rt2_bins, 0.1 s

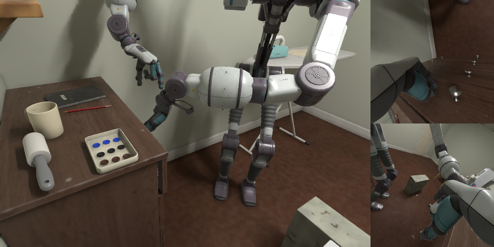R 324 -502 218, 8 9 -99, 33 94 12, 68, tips 22 -2 153, 22 118 155, 8 54 93. L 482 -480 69, 55 -58 -60, 81 20 55, 0, tips 21 -50 152, 31 -64 155, 6 -62 152. Camera 1162 -179 557, -84 -16 -52, -21 98 4

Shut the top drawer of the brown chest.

0 128 128 128 128 128 128 110 128 128 128 128 128 128 128 128 128 131 125 128 128 128 128 255 129 121 125 128 132 126 128 131 127
